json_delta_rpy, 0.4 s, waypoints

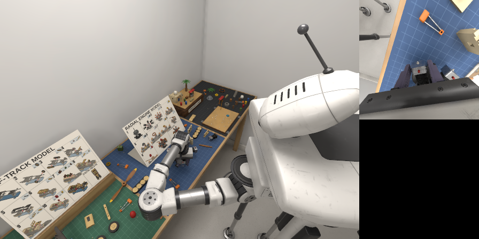R 509 -245 70, 0 1 -100, 99 15 0, 42. Base. Camera 429 389 965, 10 -75 -65, -99 -11 -3

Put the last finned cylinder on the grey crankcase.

{"arm": {"position": {"x": -4.8, "y": -8.9, "z": 58.9}, "rotation": {"roll": -0.2, "pitch": 0.0, "yaw": 2.3}}, "base": {"forward": 0.0, "left": -0.2, "turn_left": 0.0}}
